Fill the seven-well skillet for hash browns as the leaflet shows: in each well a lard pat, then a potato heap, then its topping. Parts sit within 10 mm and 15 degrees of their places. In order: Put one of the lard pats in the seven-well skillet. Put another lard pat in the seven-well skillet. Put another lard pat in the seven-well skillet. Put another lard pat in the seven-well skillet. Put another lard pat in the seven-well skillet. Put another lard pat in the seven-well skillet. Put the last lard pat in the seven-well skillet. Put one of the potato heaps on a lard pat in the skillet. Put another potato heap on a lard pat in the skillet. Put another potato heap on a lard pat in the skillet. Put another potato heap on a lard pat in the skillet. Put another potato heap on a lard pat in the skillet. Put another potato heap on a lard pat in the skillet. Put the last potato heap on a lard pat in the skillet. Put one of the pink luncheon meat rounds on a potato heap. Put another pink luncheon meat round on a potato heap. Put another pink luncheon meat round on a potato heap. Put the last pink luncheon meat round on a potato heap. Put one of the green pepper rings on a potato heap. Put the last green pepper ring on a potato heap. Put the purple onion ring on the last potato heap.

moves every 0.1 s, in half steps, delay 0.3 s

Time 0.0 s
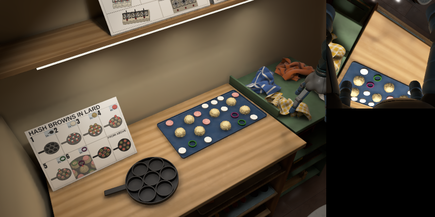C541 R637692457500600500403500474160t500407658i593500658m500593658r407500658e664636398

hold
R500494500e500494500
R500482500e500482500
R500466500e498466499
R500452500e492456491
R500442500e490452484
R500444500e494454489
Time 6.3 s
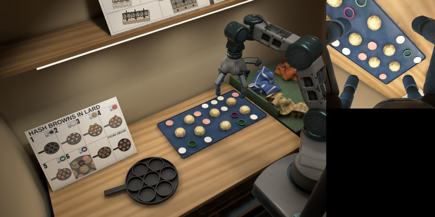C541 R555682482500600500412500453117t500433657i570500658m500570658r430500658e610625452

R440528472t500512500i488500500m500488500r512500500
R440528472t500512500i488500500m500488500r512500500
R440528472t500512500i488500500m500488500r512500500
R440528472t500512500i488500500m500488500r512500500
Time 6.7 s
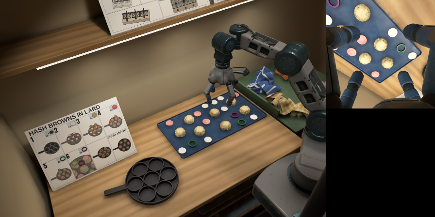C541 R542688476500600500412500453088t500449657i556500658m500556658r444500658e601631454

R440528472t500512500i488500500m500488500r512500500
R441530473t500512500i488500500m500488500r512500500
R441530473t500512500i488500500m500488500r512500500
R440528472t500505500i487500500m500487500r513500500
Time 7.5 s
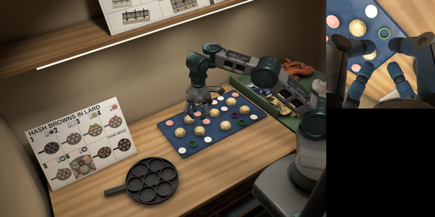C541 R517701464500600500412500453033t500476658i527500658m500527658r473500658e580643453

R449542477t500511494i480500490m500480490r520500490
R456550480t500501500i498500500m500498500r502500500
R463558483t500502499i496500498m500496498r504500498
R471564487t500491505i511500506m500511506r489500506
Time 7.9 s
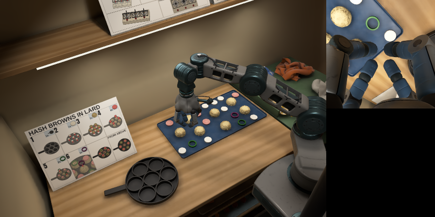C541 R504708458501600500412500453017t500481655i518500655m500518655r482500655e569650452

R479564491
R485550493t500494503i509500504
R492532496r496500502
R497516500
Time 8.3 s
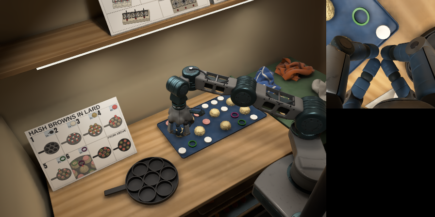C541 R497721454501600500412500453016t500481656i516500655m500516655r484500655e562663451

hold
Rr499500500
hold
hold
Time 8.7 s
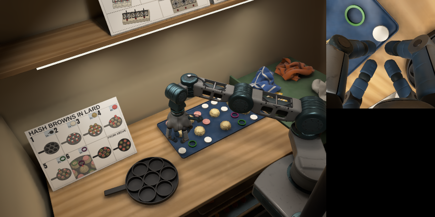C541 R495727454500600500412500453026t500477657i522500657m500522658r478500658e560671450

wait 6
R499500498
hold
Re523498484
hold
R508512497e538494430
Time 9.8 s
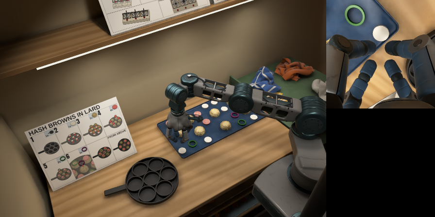C541 R495727454500600500412500453026t500477657i522500657m500522658r477500658e560671450

R506532495e538498436
R516546495e528506450
R516548498e520516473
R504548502
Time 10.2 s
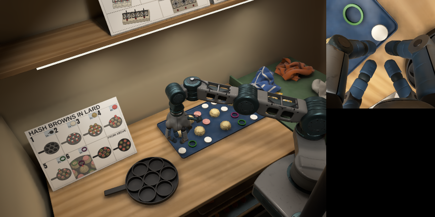C541 R494729453500600498412500453026t500477657i523500657m500522658r477500658e563670446

R499544498
R502542499
R500542500
R500534500
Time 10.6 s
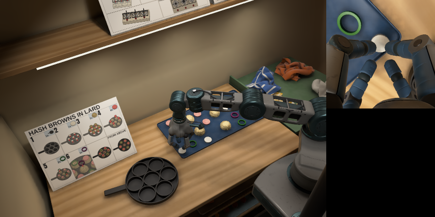C541 R497739453500600500412500453026t500477657i523500657m500522658r477500658e568671440

R500520500
R500508500
hold
hold
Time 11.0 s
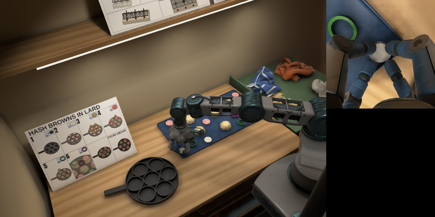C541 R497747453500600500412500453026t500477657i523500657m500522658r477500658e567674440

R502498499
R502494499m500501500
R500494500
hold
R501500502
R500502500t500505500i496500500m500495500r505500500
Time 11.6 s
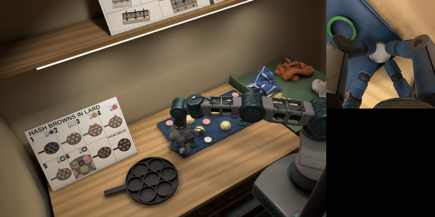C541 R497746453500600500412500453026t500477657i523500657m500522658r477500657e568674440

R500502500
Rt500505500i496500500m500495500r505500500
Rt500505500i496500500m500495500r505500500
Rt500500499i496500500m500499500r505500500
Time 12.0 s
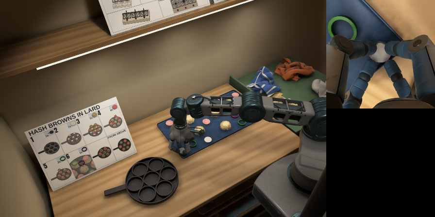C541 R497746453500600500412500453022t500480657i521500657m500521657r479500658e567674440

Rt500502499i498500499m500497499r503500499
Rt500505497i494500496m500493496r507500496
Rt500506498i492500496m500491496r508500495
hold
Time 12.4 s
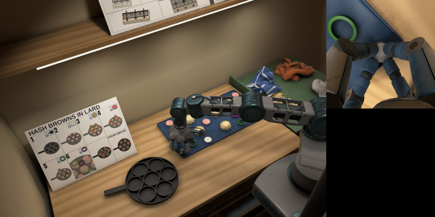C541 R497746453500600500412500453017t500482658i519500658m500519658r482500659e567674440

hold
R500494500
R500482500
R498460497e499490498
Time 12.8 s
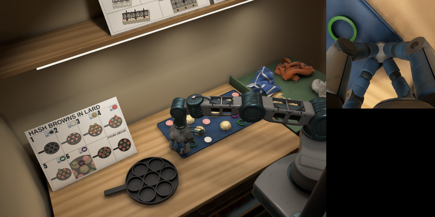C541 R497746453500600500412500453017t500483657i519500658m500518658r482500658e567674440

R492442489m500495497
R485448479
R488474484
hold
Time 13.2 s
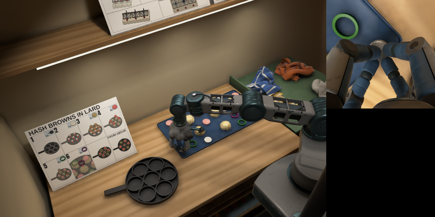C541 R496740452500600500412500453007t500488656i518500658m500514656r483500657e568673440

hold
hold
hold
hold
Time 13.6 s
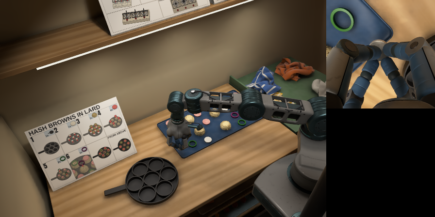C541 R495735450500600500412500453007t500488655i518500658m500514656r483500657e566670439

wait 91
R500490500
R498480497
R489472485
R479468468e480470490
R461474442
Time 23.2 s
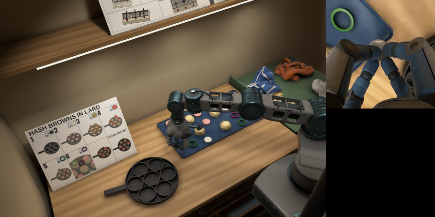C541 R495735450500600500412500453007t500488655i518500658m500514656r483500657e566669439

R445484421
R437492410
R437496410
R437498410
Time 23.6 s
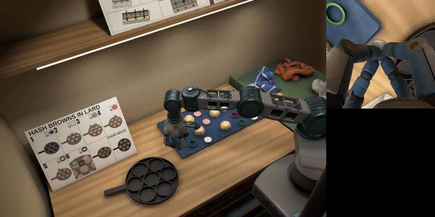C541 R490729443500600500412500453007t500488655i518500658m500514656r483500657e562665436

R437500410
R439500408e438484448
R441502412
R448506424
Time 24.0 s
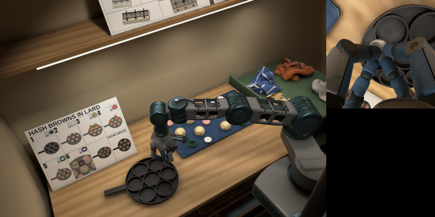C541 R476727424500600500412500453007t500488655i518500658m500514656r483500657e548665428

R457512437
R471512457
R483510473
R492506489
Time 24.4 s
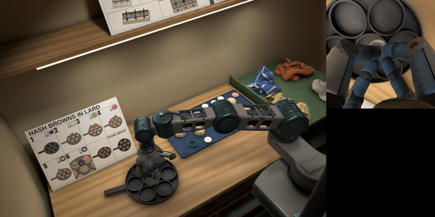C541 R464728405500600500412500453007t500488655i518500658m500514655r483500657e535664417

hold
hold
hold
R491508491
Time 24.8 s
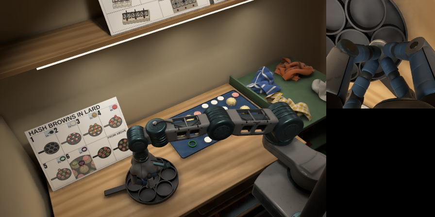C541 R459730399500600500412500453007t500488655i518500658m500514655r483500657e530666413

R482520481
R483540480
R489554488
R498554497e492532496
